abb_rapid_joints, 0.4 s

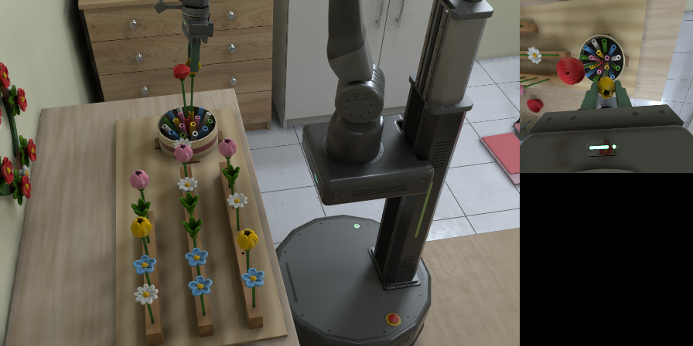R joints 21 20 89 16 68 -32, 460 -163 219, 14 22 -97, 10 -97 -20, 30. Torso joints 436. Base. Camera 505 1096 1030, -12 -71 -69, -98 17 0
MoveAbsJ [21.3,20.2,89.0,15.7,68.3,-31.9], vmax, fine, tool0;
g_MoveTo 29.5;
Set_torso [436.2];
Set_base [0.0,0.0,0.0];

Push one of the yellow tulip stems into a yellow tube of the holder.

MoveAbsJ [21.0,20.7,89.6,15.8,67.4,-31.9], vmax, fine, tool0;
g_MoveTo 26.9;
